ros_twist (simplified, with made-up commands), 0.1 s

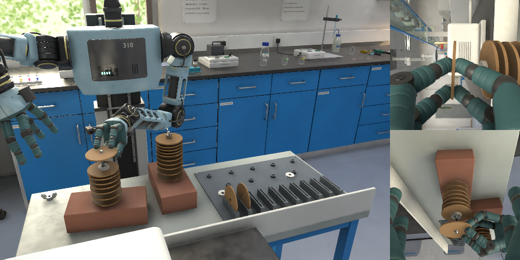R 522 -232 224, 7 37 -93, -99 17 0, 112, tips 19 -66 131, 19 66 131, -19 66 131, -19 -66 131. L 517 -87 183, 94 -34 0, 0 0 -100, 0, tips 18 5 129, 19 -8 130, -19 -10 130, -19 4 130. Base. Camera 1255 -88 534, -87 28 -39, 31 95 0

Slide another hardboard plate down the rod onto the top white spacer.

right_twist: {linear: {x: 0.000, y: 0.000, z: 0.000}, angular: {x: 0.00, y: 0.00, z: 0.00}}
right_gripper: {position: 0.112}
right_thumb: {thumb_x: 0.000, thumb_y: 0.000, thumb_z: 0.000}
right_index: {index_x: 0.000, index_y: 0.000, index_z: 0.000}
right_middle: {middle_x: 0.000, middle_y: 0.000, middle_z: 0.000}
right_ring: {ring_x: 0.000, ring_y: 0.000, ring_z: 0.000}
left_twist: {linear: {x: -0.006, y: 0.005, z: -0.021}, angular: {x: 0.14, y: 0.41, z: 0.00}}
left_gripper: {position: 0.000}
left_thumb: {thumb_x: 0.000, thumb_y: 0.000, thumb_z: 0.000}
left_index: {index_x: 0.000, index_y: 0.000, index_z: 0.000}
left_middle: {middle_x: 0.000, middle_y: 0.000, middle_z: 0.000}
left_ring: {ring_x: 0.000, ring_y: 0.000, ring_z: 0.000}
cmd_vel: {linear: {x: 0.000, y: 0.000}, angular: {z: 0.00}}
